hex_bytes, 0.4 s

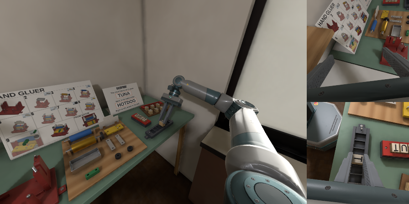R 57 381 536, -40 83 -39, -70 0 72, 27. L -634 111 120, 23 67 70, 93 7 -37, 128. Base. Head -38 25. Camera 435, 0 43 90, 100 0 0

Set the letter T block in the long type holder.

7F7809813800800800FFC800800800800800800000800800800800800
